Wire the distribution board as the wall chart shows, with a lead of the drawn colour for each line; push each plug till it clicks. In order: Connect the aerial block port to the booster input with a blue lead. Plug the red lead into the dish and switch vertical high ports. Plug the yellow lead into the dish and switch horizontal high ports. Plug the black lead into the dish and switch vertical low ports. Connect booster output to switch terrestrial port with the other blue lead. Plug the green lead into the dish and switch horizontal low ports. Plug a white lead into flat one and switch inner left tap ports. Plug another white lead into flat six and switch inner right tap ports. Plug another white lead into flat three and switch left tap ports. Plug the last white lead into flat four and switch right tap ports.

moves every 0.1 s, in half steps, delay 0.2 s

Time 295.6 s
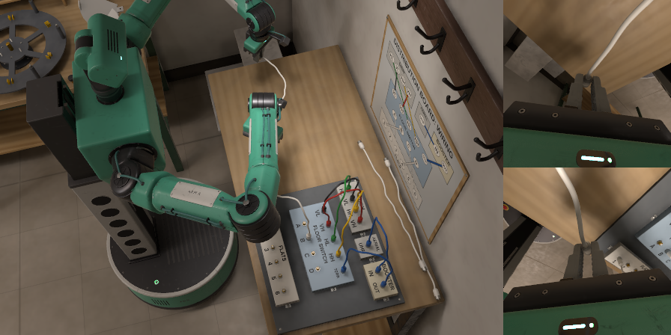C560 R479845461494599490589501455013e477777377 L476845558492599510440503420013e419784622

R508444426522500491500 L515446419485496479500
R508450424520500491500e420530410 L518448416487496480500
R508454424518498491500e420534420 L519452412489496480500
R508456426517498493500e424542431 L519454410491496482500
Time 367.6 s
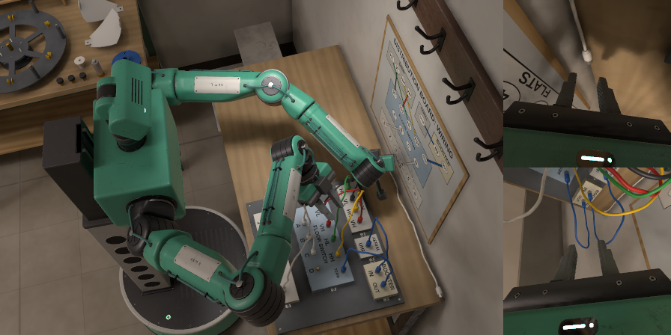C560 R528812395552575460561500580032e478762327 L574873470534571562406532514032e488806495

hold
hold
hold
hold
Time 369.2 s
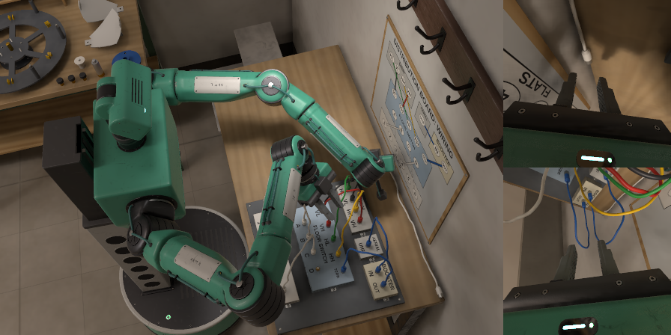C560 R528812395552575460561500580032e478762327 L574873470534571562406532514032e488806495

hold
hold
hold
hold
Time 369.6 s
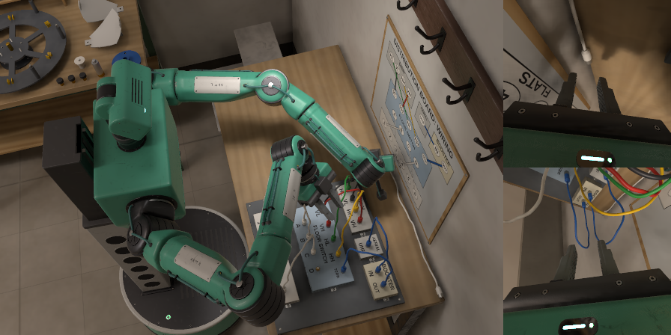C560 R528812395552575460561500580032e478762327 L574873470534571562406532514032e488806495

hold
hold
hold
hold
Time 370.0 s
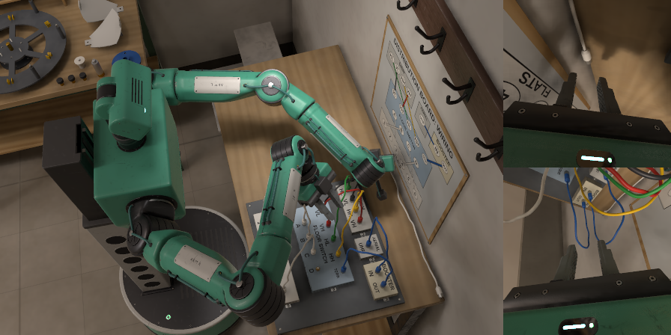C560 R528812395552575460561500580032e478762327 L574873470534571562406532514032e488806495

hold
hold
hold
hold
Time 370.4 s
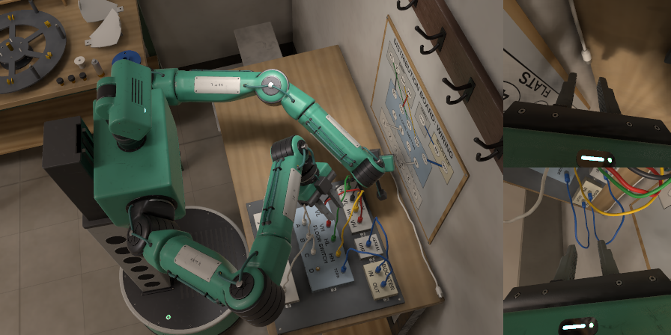C560 R528812395552575460561500580032e478762327 L574873470534571562406532514032e488806495

hold
hold
hold
hold
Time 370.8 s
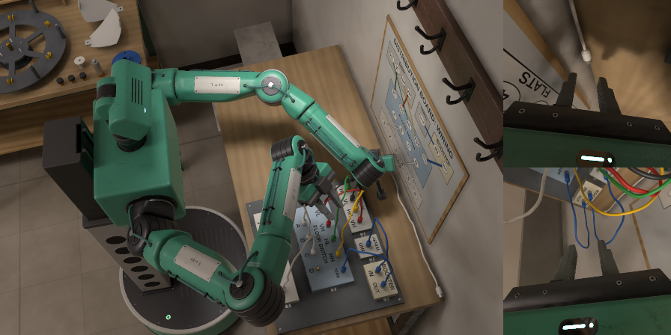C560 R528812395552575460561500580032e478762327 L574873470534571562406532514032e488806495

hold
hold
hold
hold
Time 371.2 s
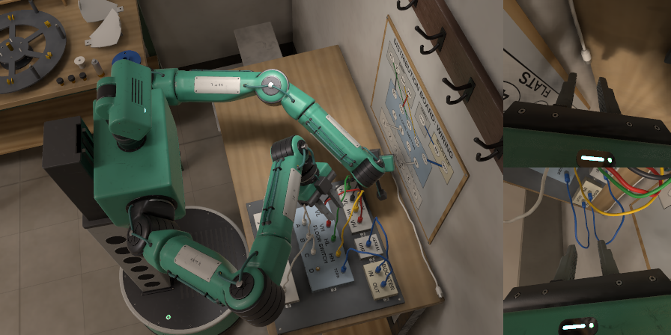C560 R528812395552575460561500580032e478762327 L574873470534571562406532514032e488806495

hold
hold
hold
hold
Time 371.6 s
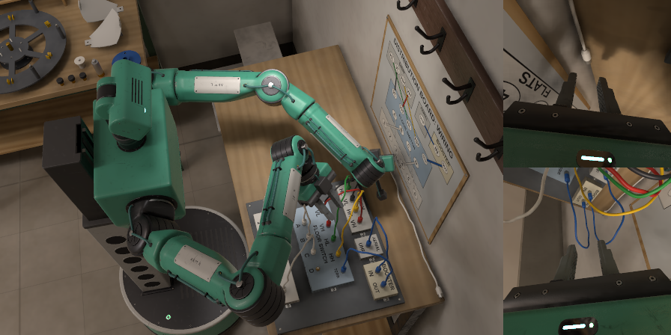C560 R528812395552575460561500580032e478762327 L574873470534571562406532514032e488806495

L501510506498500500491
L507520513
L509524515
L505524511
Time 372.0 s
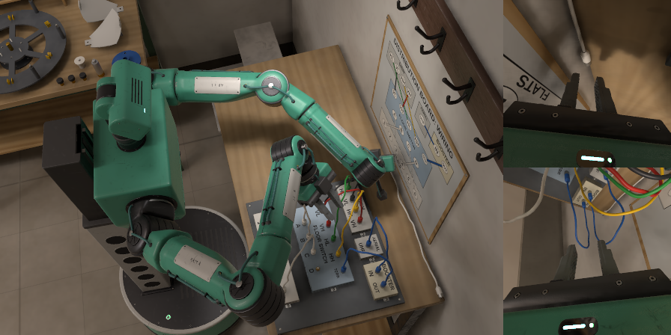C560 R528812395552575460561500580032e478762327 L575875471534572561406532513023e488807495

L502520504
L500514502
L498506502
hold
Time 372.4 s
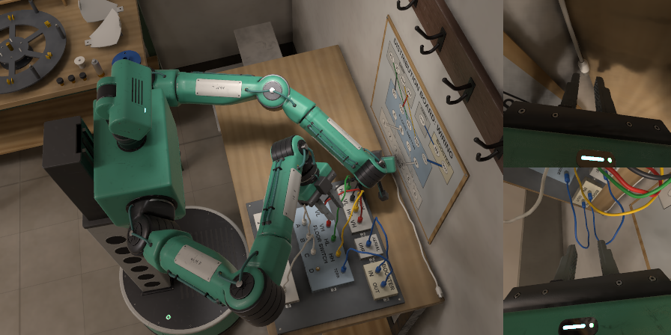C560 R528812395552575460561500580032e478762327 L577880472534572561406532513023e488811494

L498498502
hold
hold
hold
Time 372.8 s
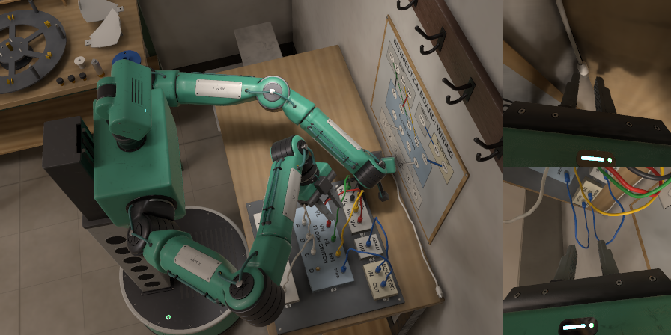C560 R528812395552575460561500580032e478762327 L577881473534572561406532513023e488812494

hold
hold
hold
hold
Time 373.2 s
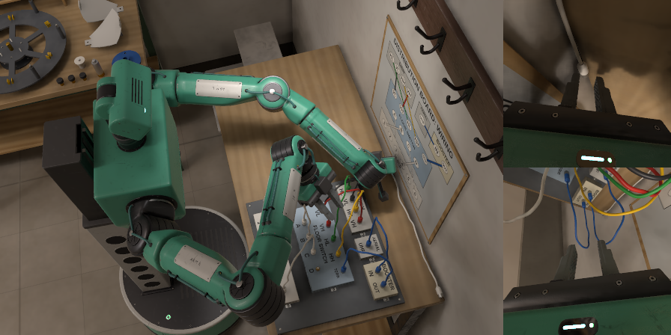C560 R528812395552575460561500580032e478762327 L577881473534572561406532513023e488812494

hold
hold
hold
hold
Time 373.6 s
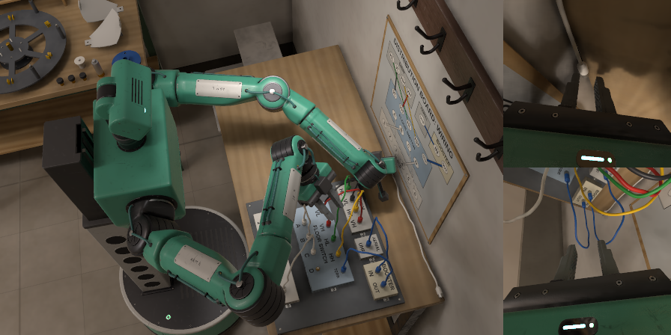C560 R528812395552575460561500580032e478762327 L577881473534572561406532514023e488812494

hold
hold
hold
hold
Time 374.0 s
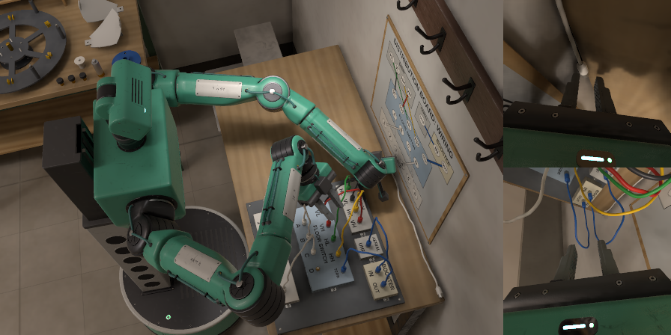C560 R528812395552575460561500580032e478762327 L577881473534572561406532514023e488812494

hold
hold
hold
hold
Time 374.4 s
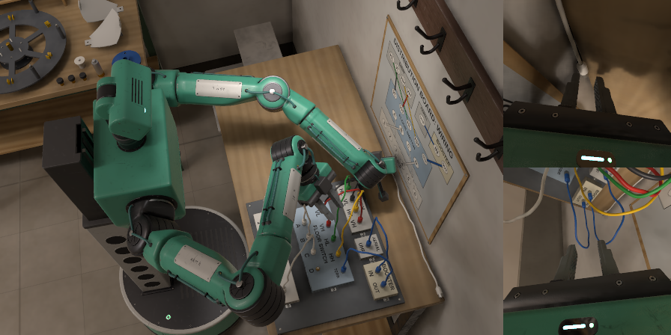C560 R528812395552575460561500580032e478762327 L577881473534572561406532513023e488812494

hold
hold
hold
hold
